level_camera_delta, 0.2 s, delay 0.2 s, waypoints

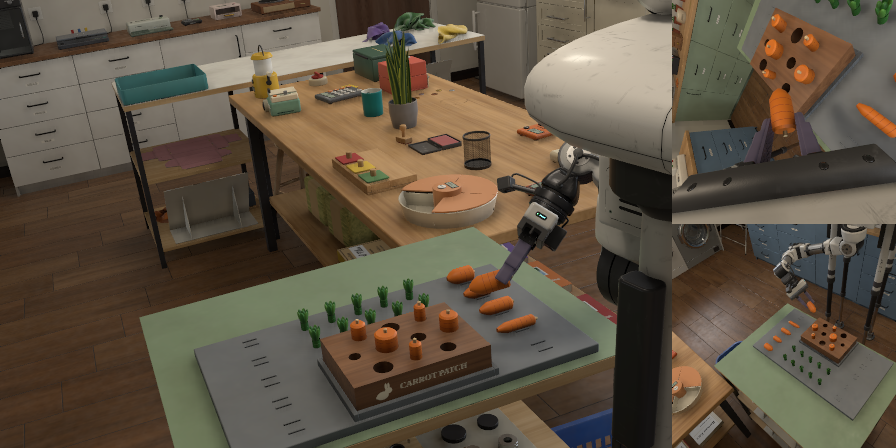R 202 610 1130, -63 70 -32, 17 54 83, 30. Base. Camera 784, -5 39 92, 99 12 0

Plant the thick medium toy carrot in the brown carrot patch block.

R404498467433568451494 B500500500
